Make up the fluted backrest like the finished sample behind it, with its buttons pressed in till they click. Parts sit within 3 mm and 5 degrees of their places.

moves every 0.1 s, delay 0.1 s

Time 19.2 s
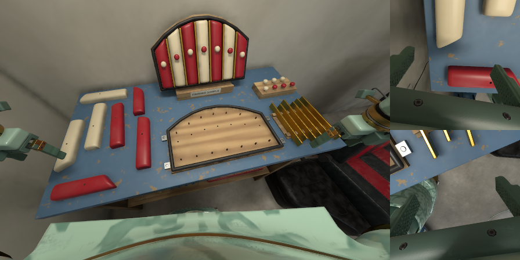C557 R609599302500600501600500505110e633514240 L380599291500600499600500505110e369500235 E497557

L494504517501496500460
L489508529501493500475
L485511536500491500500
L485517537500491500500
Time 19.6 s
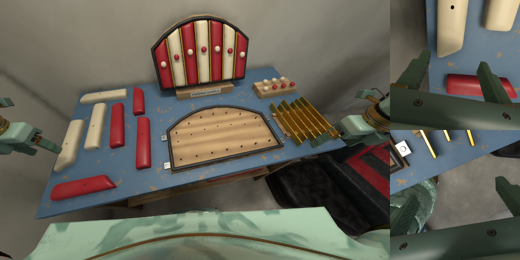C557 R609599302500600501600500505110e633514240 L378601298500600500599500510068e367504240 E497557

L487521533501492500500
L492521521501495500500
L497518509501497500500
L499510503501499500500
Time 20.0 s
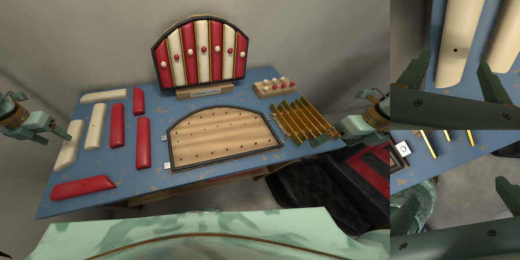C557 R609599302500600501600500505110e633514240 L373610311500600499598500521068e366513252 E497557

L500503501
L500500500
hold
L500501499
L500509499
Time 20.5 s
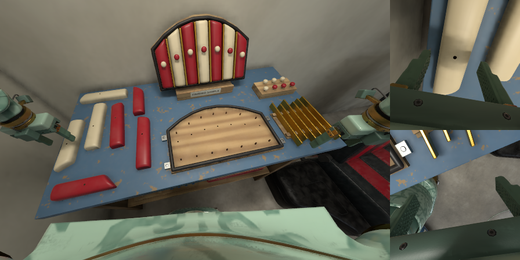C557 R610599302500600501600500505110e633514240 L373612312500600500598500522068e366514254 E497557

L501518498
L501522498
L500520499
L500512500
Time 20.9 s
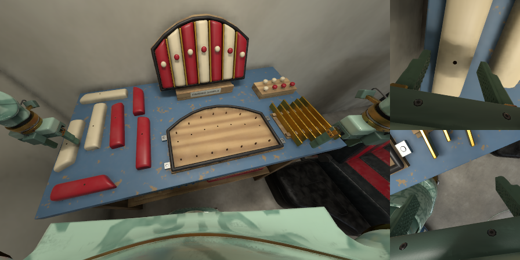C557 R609599302500600501600500505110e633514240 L373619311500600500598500522068e366517256 E497557

L500504500
hold
L500500499500500500495
hold
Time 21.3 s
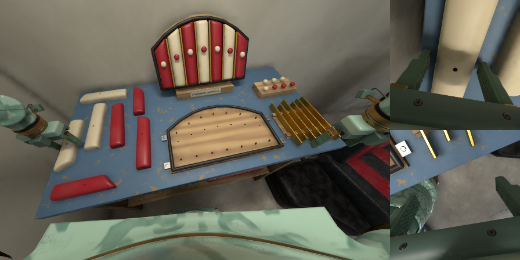C557 R609599302500600501600500505110e633514240 L373622311500600500598500522068e366518258 E497557

hold
hold
L500499500500500500460
L500499500500500500460
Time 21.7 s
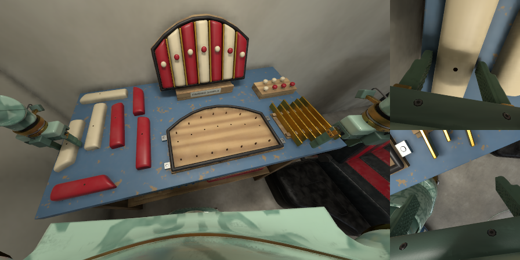C557 R610599302500600501600500505110e633514240 L373622311500600500598500522063e366518258 E497557

L500499500500500500490
L500499500500500500490
L500499500500500500490
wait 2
L500489499
L500478499
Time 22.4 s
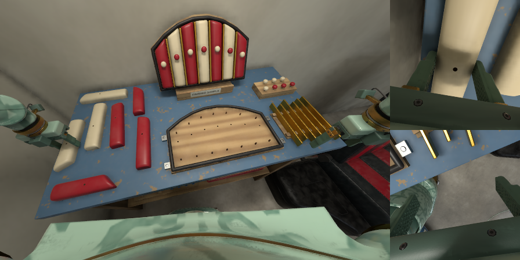C557 R609599302500600501600500505110e633514240 L373622311500600499598500522051e366518258 E497557

L501469499
L503465500500502500500
L515464501500511500500
L529466503500521501500
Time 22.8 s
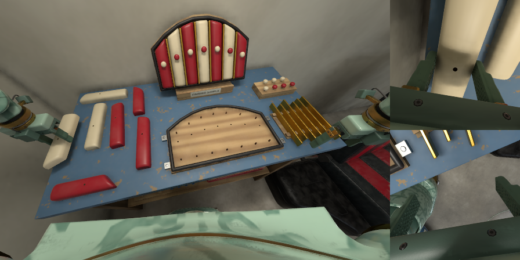C557 R610599302500600501600500505110e633514240 L373612311500600500598500521051e366513252 E497557

L540477504499529501500
L545488505499533500500
L546496505500534500500
L545498505501534500500
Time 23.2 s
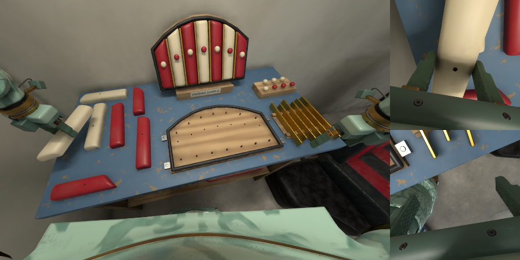C557 R609599302500600501600500505110e633514240 L388600313499600499598500482051e369507255 E497557

L546499505500534499500
L546500505500533499500
L547500505500533500500
L547499505500534500500
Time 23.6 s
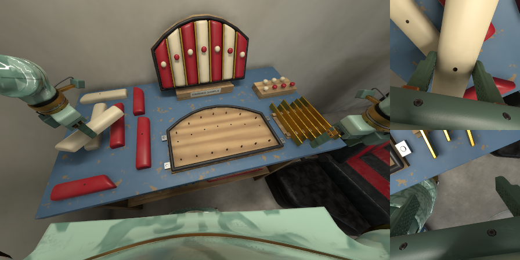C557 R609599302500600501600500505110e633514240 L407600315500600499578500437051e374505265 E497557

L546499505500534499500
L546500505501534499500
L547500505501534500500e517508527
L547499505500533500500e516513527
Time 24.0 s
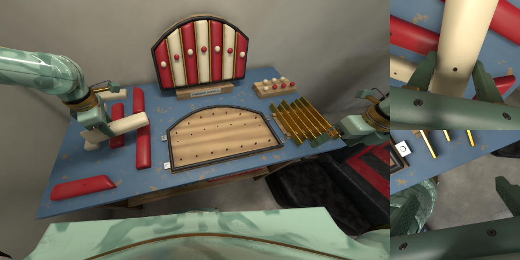C557 R609599302500600501600500505110e633514240 L424600316499600499544500410051e383503277 E497557

L546500505500533499500e520512527
L546500505500534499500e521515527
L546499505501534500500e523515526
Re500500500 L546499505501533500500e519527526
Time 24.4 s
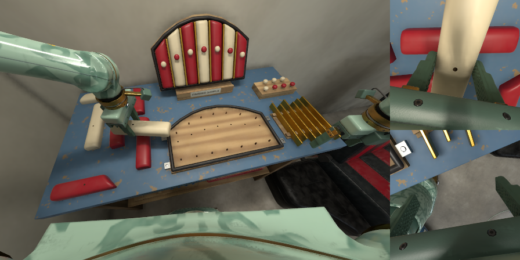C557 R609599302500600501600500505110e633514240 L446600319499600499489499401051e392508289 E497557

L542500504500531500500e511549524
L526500503500520499500e502542514
Le499519504
R499499499 L500499500
